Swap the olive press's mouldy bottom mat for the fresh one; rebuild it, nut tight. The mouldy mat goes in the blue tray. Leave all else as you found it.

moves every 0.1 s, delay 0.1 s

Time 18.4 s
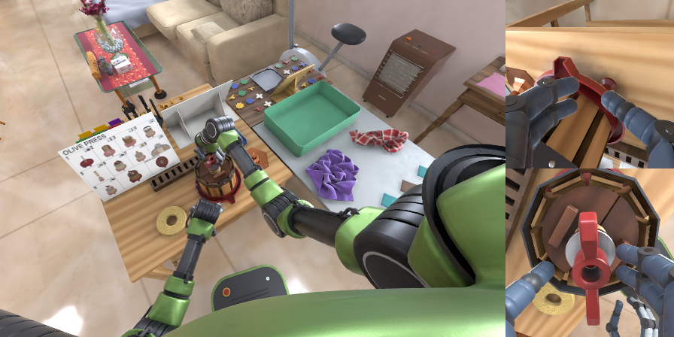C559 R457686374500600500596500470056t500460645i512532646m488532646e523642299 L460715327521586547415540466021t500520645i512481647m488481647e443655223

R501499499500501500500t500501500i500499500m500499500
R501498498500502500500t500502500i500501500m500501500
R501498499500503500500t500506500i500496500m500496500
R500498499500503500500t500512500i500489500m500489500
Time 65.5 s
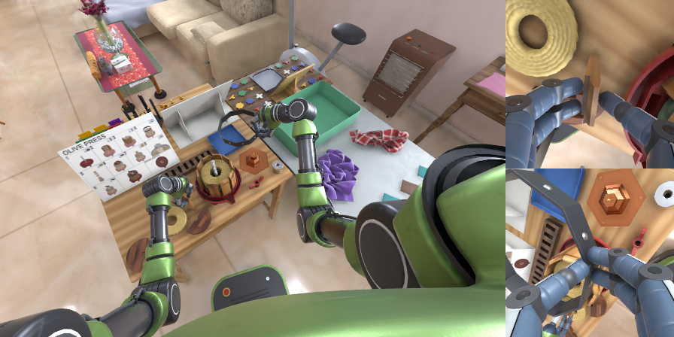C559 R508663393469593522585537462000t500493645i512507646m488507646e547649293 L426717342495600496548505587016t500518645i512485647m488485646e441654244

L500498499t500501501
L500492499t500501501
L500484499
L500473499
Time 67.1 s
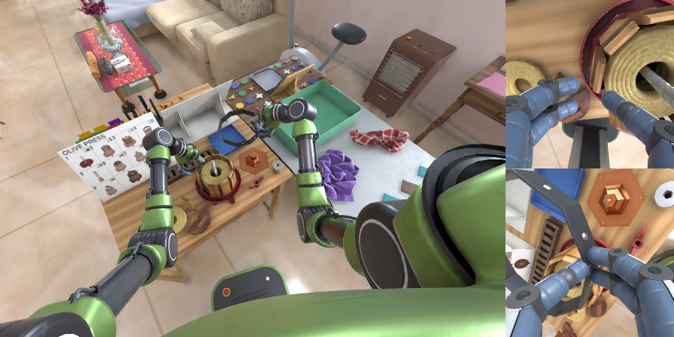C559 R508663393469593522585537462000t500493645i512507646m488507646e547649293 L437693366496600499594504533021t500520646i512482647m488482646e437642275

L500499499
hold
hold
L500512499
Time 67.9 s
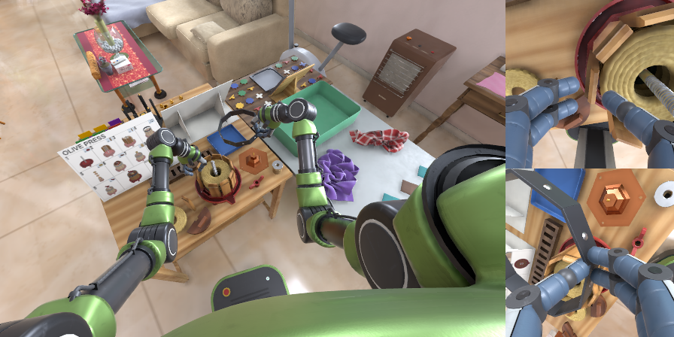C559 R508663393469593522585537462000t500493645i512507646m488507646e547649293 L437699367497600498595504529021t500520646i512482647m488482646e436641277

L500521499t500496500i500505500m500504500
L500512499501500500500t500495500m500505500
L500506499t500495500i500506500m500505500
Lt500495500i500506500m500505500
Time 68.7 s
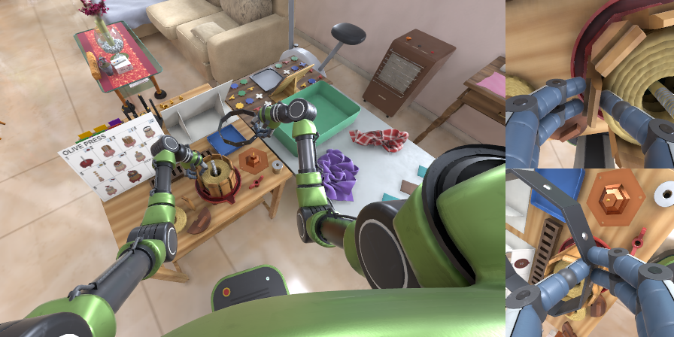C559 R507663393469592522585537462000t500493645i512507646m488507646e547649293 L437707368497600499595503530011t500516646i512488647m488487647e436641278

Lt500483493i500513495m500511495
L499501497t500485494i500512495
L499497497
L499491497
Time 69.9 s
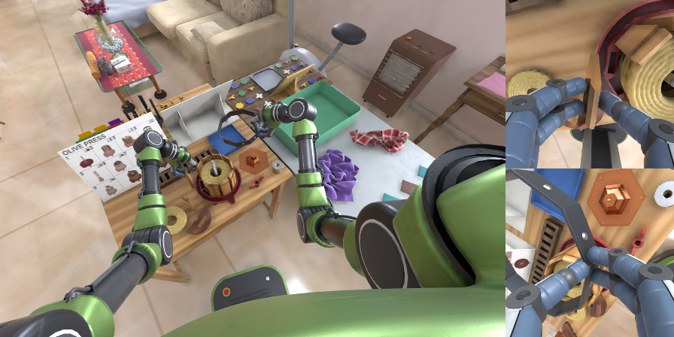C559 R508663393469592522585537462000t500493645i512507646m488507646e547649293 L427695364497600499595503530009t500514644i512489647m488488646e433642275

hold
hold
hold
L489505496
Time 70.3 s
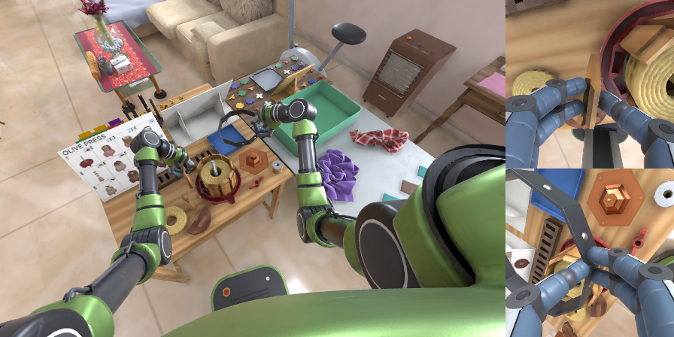C559 R508663393469592522585537462000t500493645i512507646m488507646e547649293 L426695364497600499595504530009t500514644i512489647m488488646e433642275

L477512493501500501500
L462519489501501501500
L455524487501501502500
L459529488
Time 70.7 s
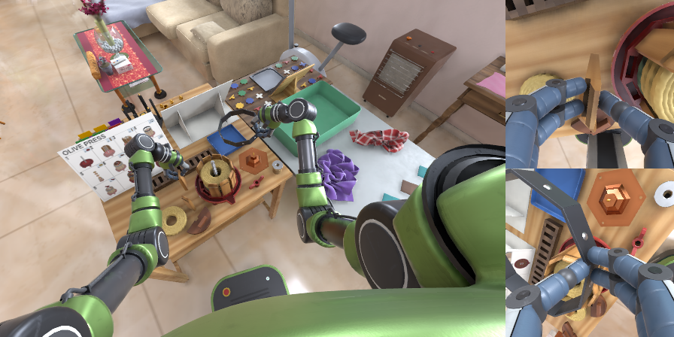C559 R508663393469592522585537462000t500493645i512507646m488507646e547649293 L418699362496600500596504529009t500514644i512489647m488488646e431642274

L469532491501501501500
L482533494501501501500
L492532496
L498527497
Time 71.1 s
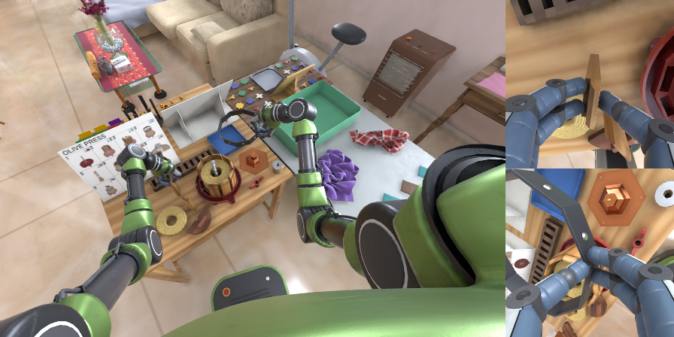C559 R508663393469593522585537462000t500493645i512507646m488507646e548649293 L408710359495600500596505528009t500514644i512489647m488488646e427641274

L500520498
L500511498
hold
hold
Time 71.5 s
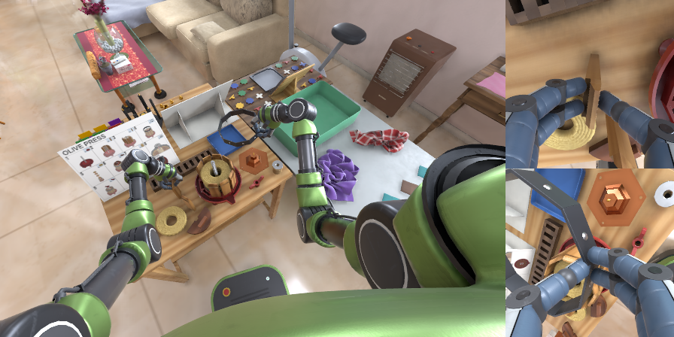C559 R508663393469593522585537462000t500493645i512507646m488507646e547649293 L408717359494600501596505528009t500514644i512489647m488488646e426641275

hold
L501499499
hold
Lt500493498i500507498m500506498
Lt500501500i500501500m500501500
Lt500501500i500499500m500498500
Lt500502500i500497500m500497500
Lt500503500i500496500m500496500
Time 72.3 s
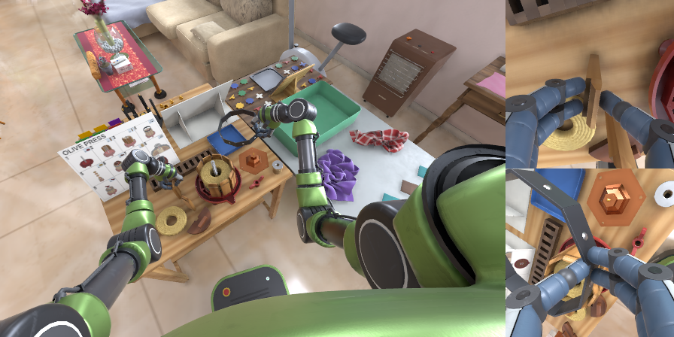C559 R508663393469593522585537462000t500493645i512507646m488507646e547649293 L408717359494600501596505528012t500516645i512487647m488486647e426641275

Lt500504500i500496500m500496500
Lt500502500i500495500m500496500
Lt500501500
Lt500501500
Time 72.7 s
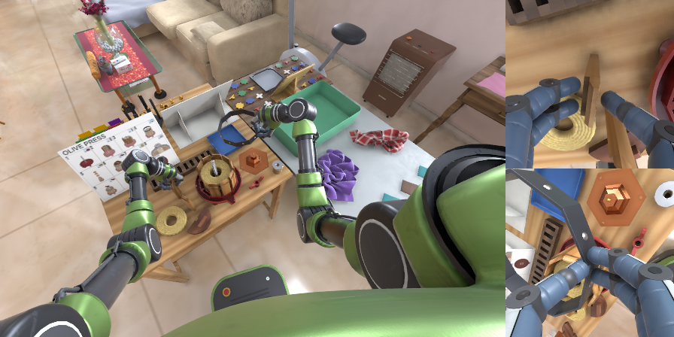C559 R508663393469593522585537462000t500493645i512507646m488507646e547649293 L408717359494600501596505528020t500519645i512482647m488482646e426641275

Lm500499500
L500495499
L500488499
L500478499
L500468499
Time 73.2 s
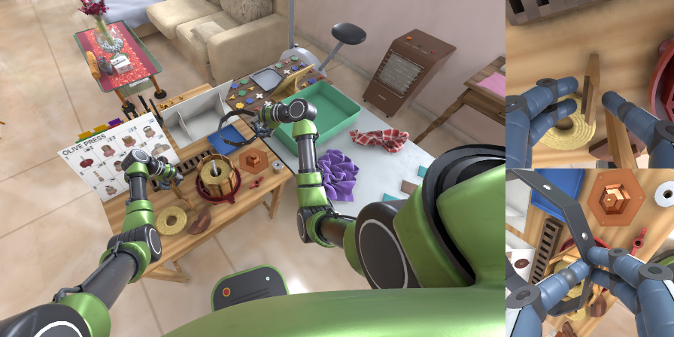C559 R508663393469593522585537462000t500493645i512507646m488507646e547649293 L408716359494600501596505528022t500520645i512481647m488481647e426641275

L503463498499498499500t500509500i500492499m500491500
L508463499499496498500t500517500i500483499m500483500
L516469499497491497500
L524476500496486495500m500490500
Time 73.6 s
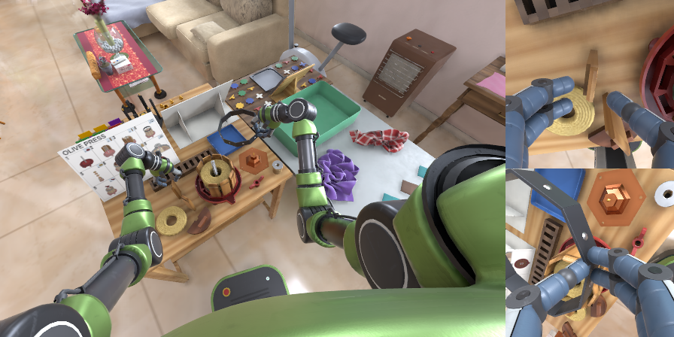C559 R508663393469593522585537462000t500493645i512507646m488507646e547649293 L409705359495600500595505530037t500528645i512474647m488473647e427642273

L531481500494482493500t500504500
L535483500494479492500
L537484500494478492500
L537484499494478492500
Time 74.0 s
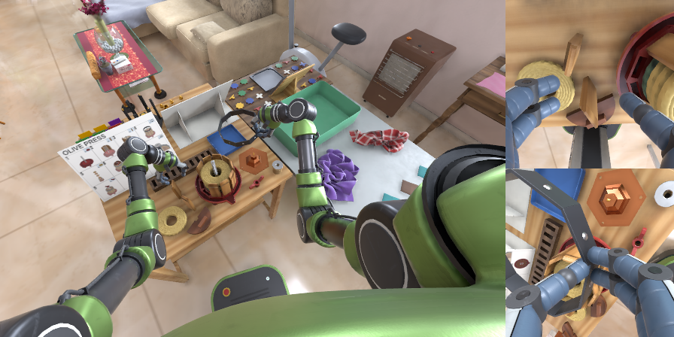C559 R508663393469593522585537462000t500493645i512507646m488507646e547649293 L418698359502600494589501546056t500537645i512464646m488464647e429643272

L537484499494478492500
L537485499494479492500
L537485499494479492500
L536485500494478492500
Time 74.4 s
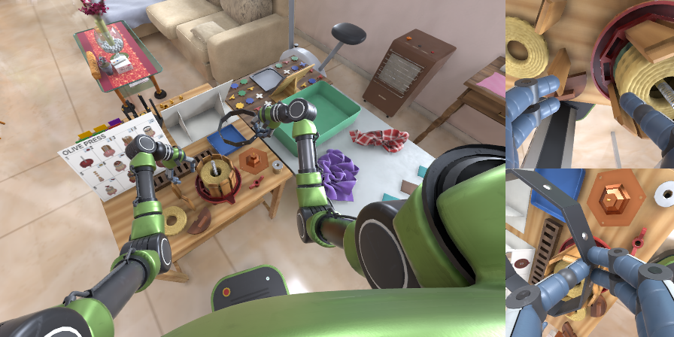C559 R508663393469593522585537462000t500493645i512507646m488507646e547649293 L430693359513599489574498567057t500538645i512464646m488464647e433645270

L535485500495479492500
L531487499495481493500
L524489499496486494500
L514493499
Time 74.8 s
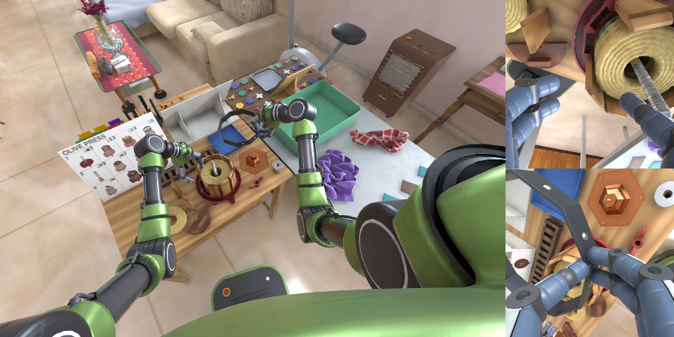C559 R508663393469593522585537462000t500493645i512507646m488507646e547649293 L442688360524596487556497583057t500538645i512464646m488464647e436646268

hold
hold
hold
hold
hold
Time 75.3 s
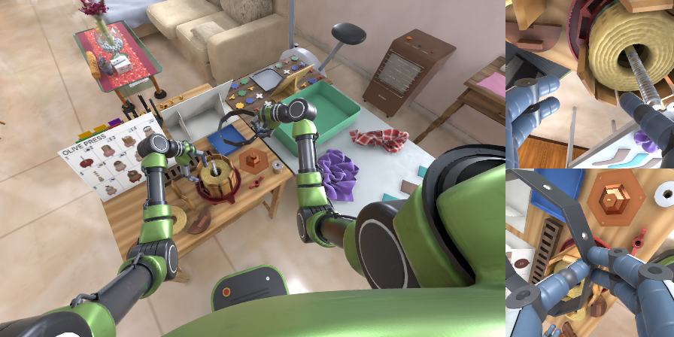C559 R508663393469592522585537462000t500493645i512507646m488507646e547649293 L446687360528595487550497587057t500538645i512464646m488464647e437646267

hold
L499499498
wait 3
L501511502
L503523506
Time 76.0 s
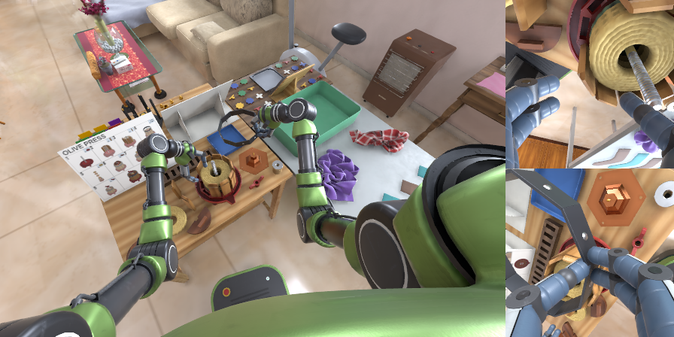C559 R508663393469593522585537462000t500493645i512507646m488507646e547649293 L445687360528595487550497587057t500538645i512464646m488464647e437647267

L504533510
L504537512
L504538511
L504538509
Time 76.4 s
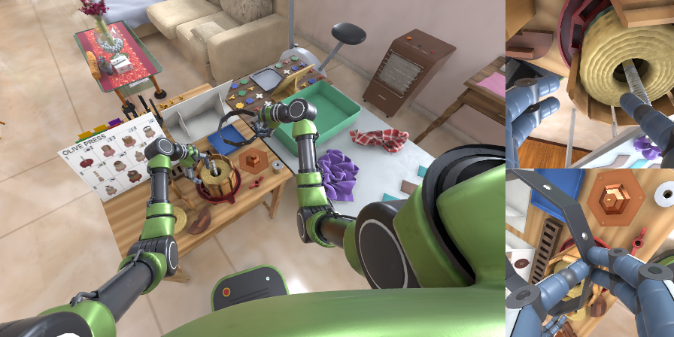C559 R508663393469593522585537462000t500493645i512507646m488507646e547649293 L447697363528595486550498587057t500538645i512464646m488464647e437645269

L504533505
L503527502
L502521497
L501515494t500496500i500504500m500504500
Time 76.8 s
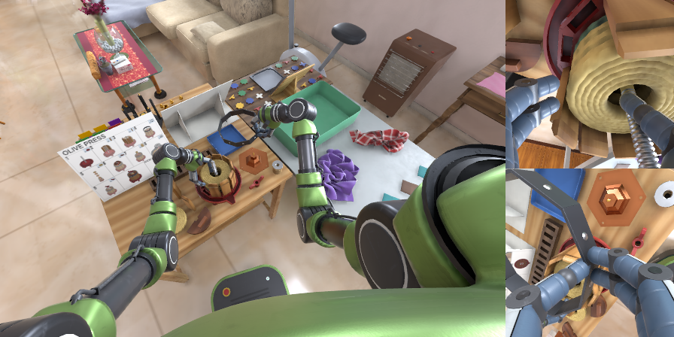C559 R508663393469593522585537462000t500493645i512507646m488507646e547649293 L448709365528595486550498587057t500538645i512464646m488464647e437644272

L502509493t500488500i500512500m500512500
L503504494m500512500
Lt500499500i500503500m500503500
L501500496t500495498i500500499m500502498
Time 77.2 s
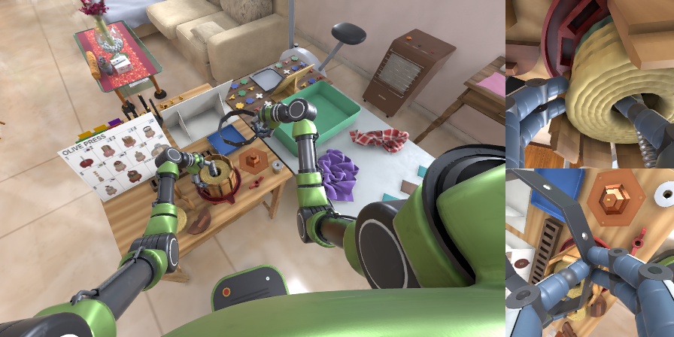C559 R508663393469592522585537462000t500493645i512507646m488507646e547649293 L448712364528595487550497587042t500531646i512473646m488471647e437645271

Lt500485496i500507498m500510497
Lt500476492i500515496m500517495
Li500514496m500517495
Lt500476492i500518495m500522494
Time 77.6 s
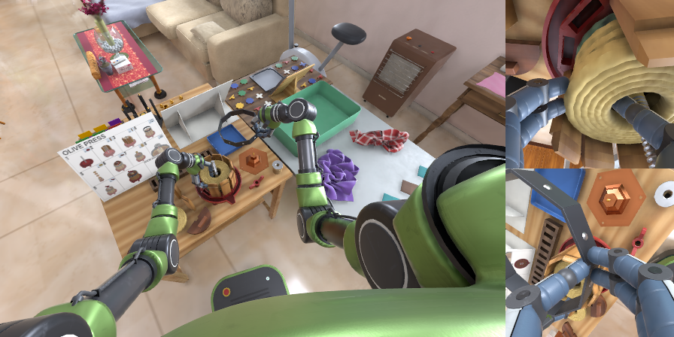C559 R508663393469593522585537462000t500493645i512507646m488507646e547649293 L449712363528595487550497587038t500528644i512474646m488472646e438645271

L500497499
L500493499
L500485499
L500474499
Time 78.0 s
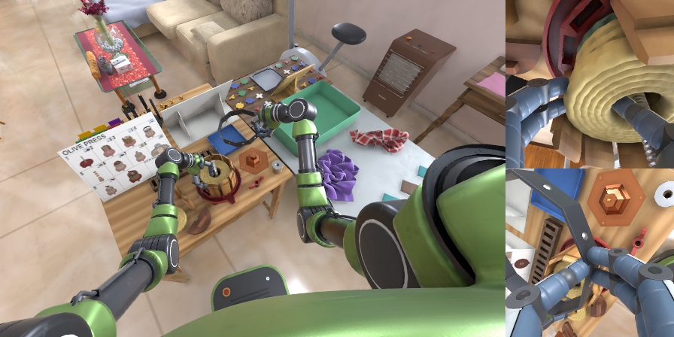C559 R508663393469593522585537462000t500493645i512507646m488507646e547649293 L449711363528595486550498587037t500528644i512475646m488472646e438645271

L500462499
L500451499
L500444498
L500441498
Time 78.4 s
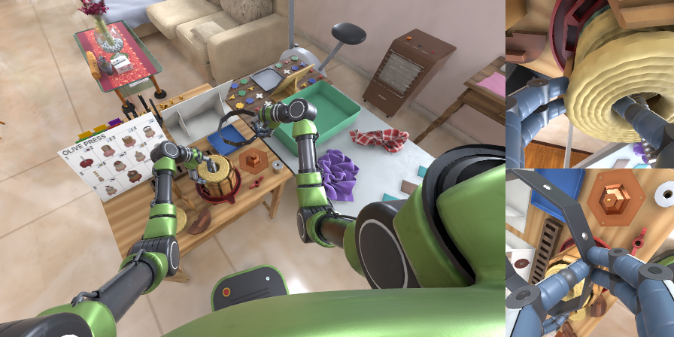C559 R508663393469592522585537462000t500493645i512507646m488507646e547649293 L449699363528595487550497587037t500528644i512475646m488472646e438645270

L498445497
L494452496500499500500
L484465492500496500500
L469479486500491500500
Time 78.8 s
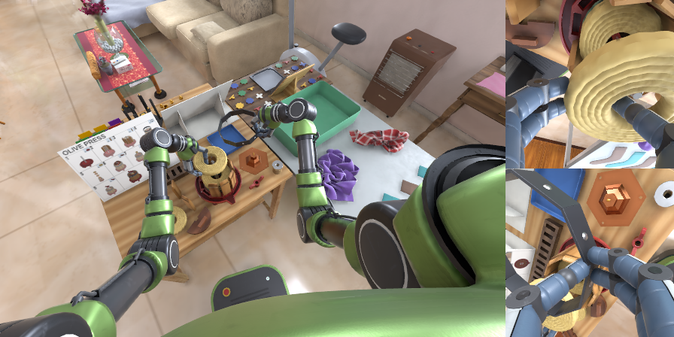C559 R508663393469593522585537462000t500493645i512507646m488507646e547649293 L448682363528595487549497587037t500528644i512475646m488472646e438645270

L454490479500487499500
L443496474500483499500
L437499472500482499500
L435501471500481500500
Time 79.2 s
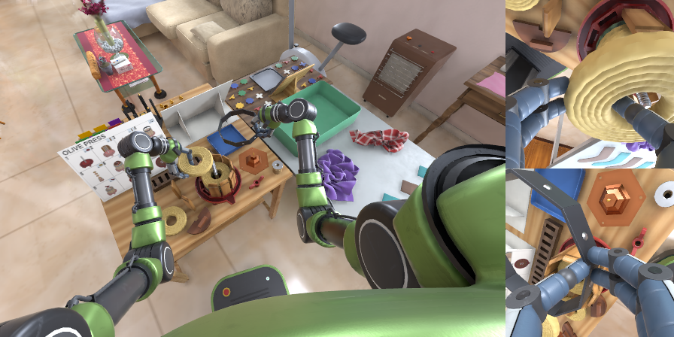C559 R508663393469592522585537462000t500493645i512507646m488507646e547649293 L430678356530595492533497594037t500528644i512475646m488472646e433648263

L436506472500481500500
L438513472500481501500
L441523473500481501500
L445532475500480501500
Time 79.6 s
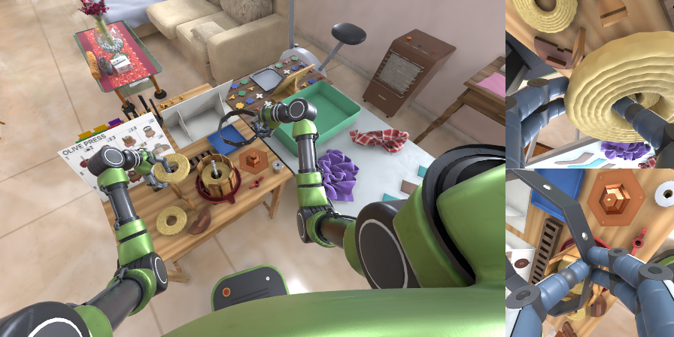C559 R508663393469592522585537462000t500493645i512507646m488507646e547649293 L409682347531595499511497599037t500528644i512475646m488472646e430650256

L450540477501479500500
L454547478501479500500
L457550479501480501500
L458552480500481501500
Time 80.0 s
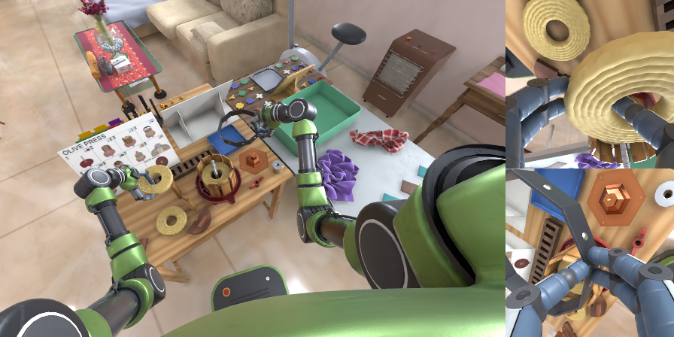C559 R508663393469593522585537462000t500493645i512507646m488507646e548649293 L395695341531595506490497600037t500528644i512475646m488472646e429651251

L459552481500481501500
L459553481500481501500
L459553481500481501500
L459553481501481501500
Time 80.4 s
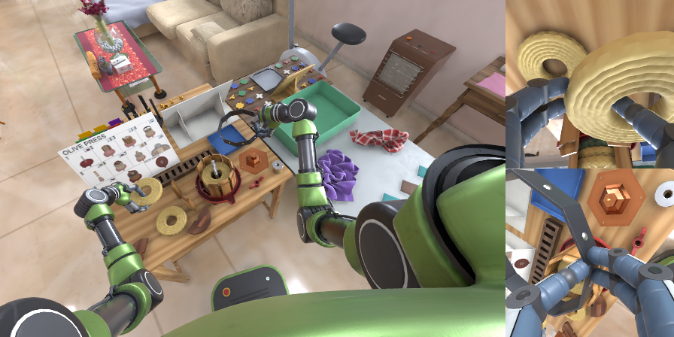C559 R508663393469593522585537462000t500493645i512507646m488507646e548649293 L381713335529595512469498595037t500528644i512475646m488472646e428652248

L463551483501482501500
L469547486501485501500t500478493i500519494
L479544490500489501500
L489541494
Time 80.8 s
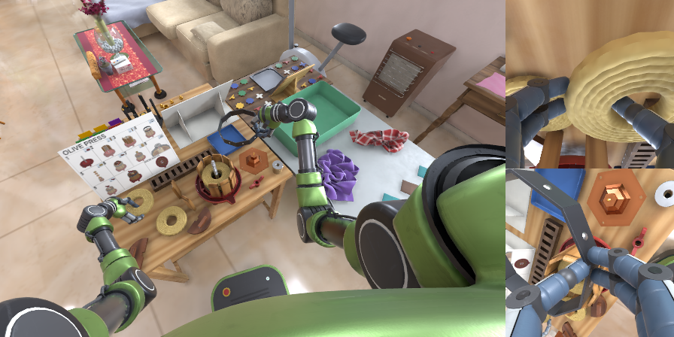C559 R508662393469593522585537462000t500493645i512507646m488507646e548649293 L369730330527595517451498587037t500528644i512475646m488473646e424650249

L496536497
L499528498
L500517499
L500508499
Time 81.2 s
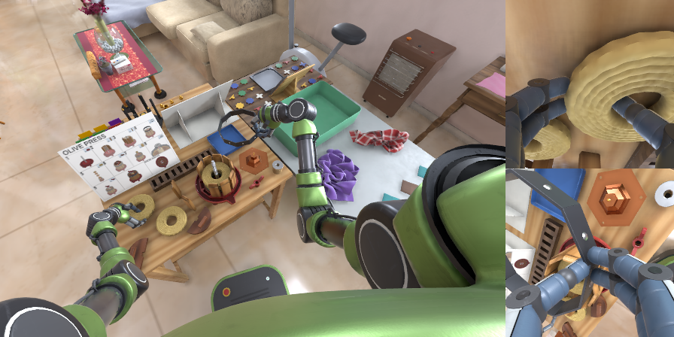C559 R508663393469593522585537462000t500493645i512507646m488507646e548649293 L367742330526595518448498586037t500528644i512475646m488473646e419648253

hold
hold
hold
hold
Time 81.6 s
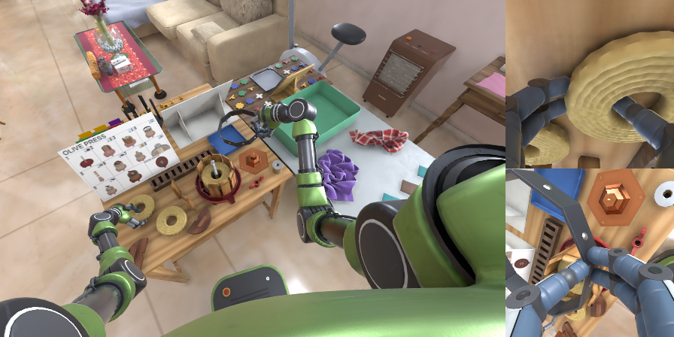C559 R508663393469592522585537462000t500493645i512507646m488507646e547649293 L366743330526595518448498585037t500528644i512475645m488473646e417647254

L501501499t500482495i500513496m500516496
Lt500494499i500505499m500505499
Lt500501500i500499500m500499500
Lt500502500i500498500m500498500
Lt500503500i500497501m500497500
Lt500503500i500495501m500496500
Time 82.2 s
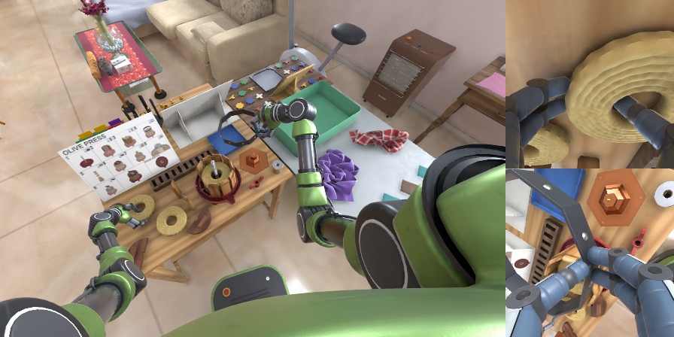C559 R508663393469593522585537462000t500493645i512507646m488507646e547649293 L366743330526595518448498585041t500531645i512474645m488471646e417647254

Lt500505500i500491501m500495500
Lt500503500i500489502
Li500488502
Li500488502
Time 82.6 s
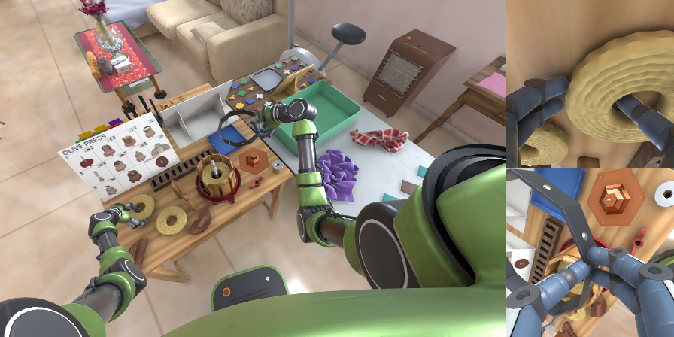C559 R508663393469593522585537462000t500493645i512507646m488507646e547649293 L366743330525595518448498585049t500535645i512472645m488467646e417647254

L502500497i500488502
L503494497i500488502
L503486497t500500501i500490502
L503474498
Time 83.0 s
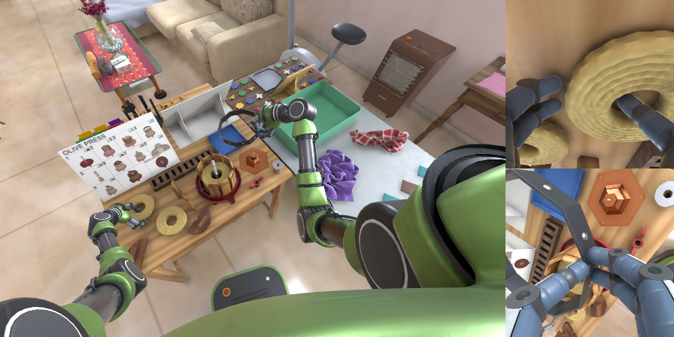C559 R508663393469593522585537462000t500493645i512507646m488507646e547649293 L366743330525595518448498585053t500535645i512463646m488466646e418648254

L504463500501501500500t500502500i500502500m500498500
L513456504501506500500t500502500i500505499
L525455508500511500500i500505499m500498500
L536454513500516500500
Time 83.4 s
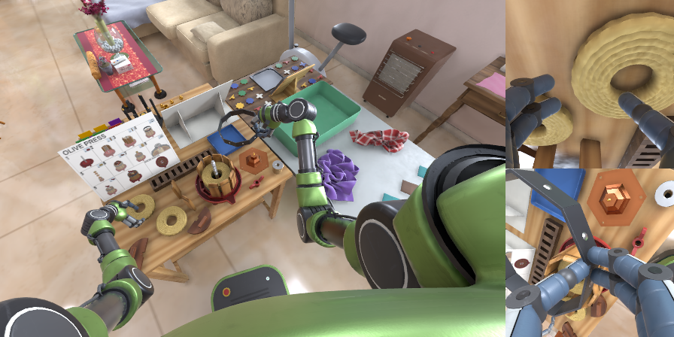C559 R508662393469593522585537462000t500493645i512507646m488507646e548649293 L368733330525595518450497586057t500537645i512460647m488465646e423650249

L543453516500519500500
L547452518500521500500i500501500
L548452518500522499500
L549452518500522499500
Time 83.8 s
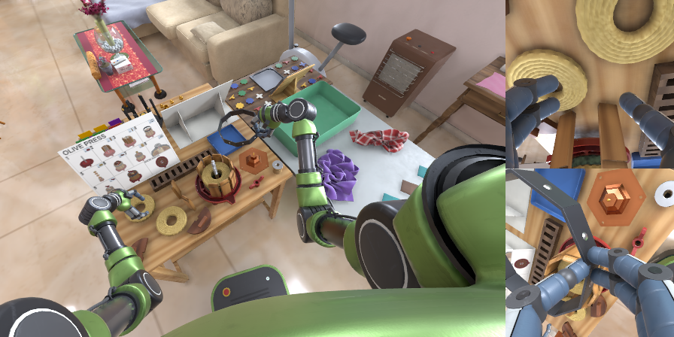C559 R508663393469593522585537462000t500493645i512507646m488507646e547649293 L381717335528595513468497595057t500537645i512463646m488464646e428652247

L549453518500522499500
L551456519500523499500
L553461520500524499500
L556468521500523499500
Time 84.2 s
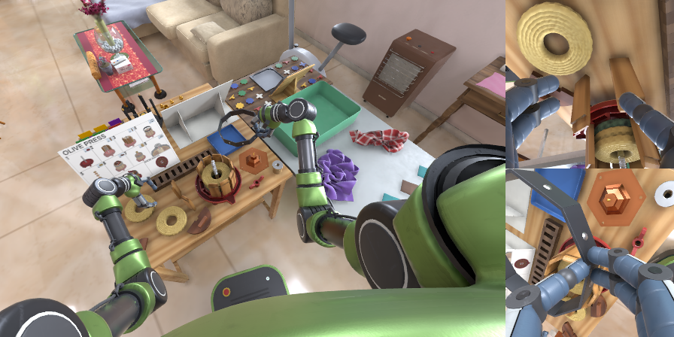C559 R508663393469593522585537462000t500493645i512507646m488507646e547649293 L397702341530595505492497600056t500537645i512463647m488464646e431652249

L560476523500522499500
L563484524500522499500
L565490524500522499500
L566495524500522500500
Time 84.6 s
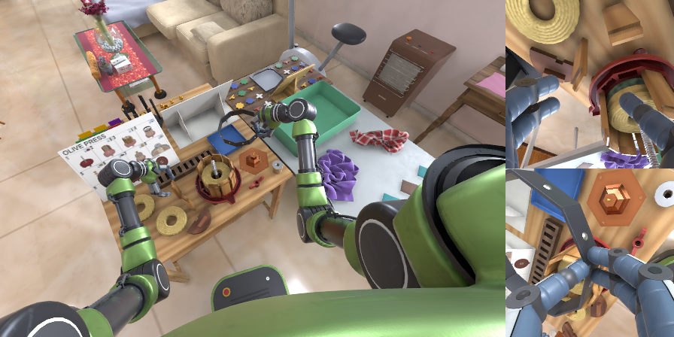C559 R508663393469593522585537462000t500493645i512507646m488507646e547649293 L416693349531595497518497598056t500537645i512463647m488464646e432651255

L564497524501521500500
L559499521500519500500
L549499518500516499500
L533499511500510499500
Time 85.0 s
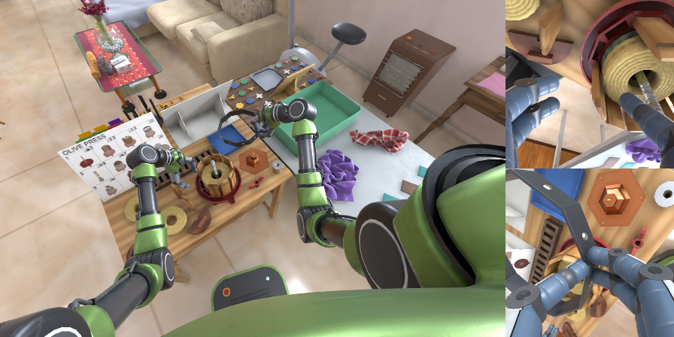C559 R508663393469593522585537462000t500493645i512507646m488507646e547649293 L437692357528595489542498591056t500537645i512463647m488464646e436648263

hold
hold
hold
hold
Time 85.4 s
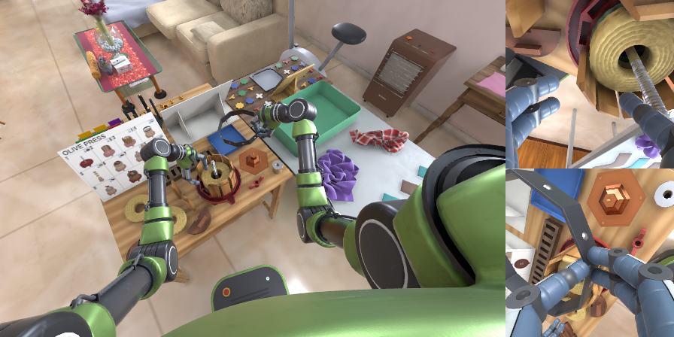C559 R508663393469592522585537462000t500493645i512507646m488507646e547649293 L445692359528595487550498587056t500537645i512463647m488464646e437647266

hold
L501510503501501500500
L502522507
L503533511
